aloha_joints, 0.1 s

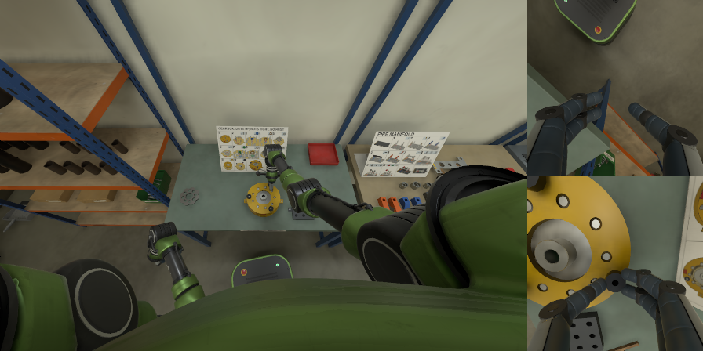R joints -7 31 40 13 -109 19, 547 -141 909, 1 0 -100, 98 -20 1, 17, tips 0 -19 144, 12 16 146, -12 14 146. L joints 26 -20 105 -39 -92 -81, 262 388 927, 0 0 -100, -57 82 0, 35, tips 0 27 146, 12 -25 147, -12 -25 147. Torso joints 839. Base. Head -11 60. Camera 98 -12 1828, 49 -9 -87, -19 -98 0
[0.459, -0.344, 1.837, -0.689, -1.606, -1.408, 0.27, 0.000, 0.027, 0.146, 0.012, -0.025, 0.147, -0.012, -0.025, 0.147, -0.121, 0.542, 0.702, 0.220, -1.901, 0.323, 0.14, 0.000, -0.019, 0.144, 0.012, 0.016, 0.146, -0.012, 0.014, 0.146, 0.839, 0.000, 0.000, 0.000, -0.186, 1.050]

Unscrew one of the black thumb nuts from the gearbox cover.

[0.458, -0.344, 1.837, -0.689, -1.607, -1.408, 0.27, 0.000, 0.027, 0.146, 0.012, -0.026, 0.147, -0.012, -0.026, 0.147, -0.211, 0.554, 0.684, -0.184, -1.908, -0.275, 0.01, 0.000, 0.015, 0.125, 0.012, -0.010, 0.134, -0.012, -0.011, 0.134, 0.839, 0.000, 0.000, 0.000, -0.186, 1.050]
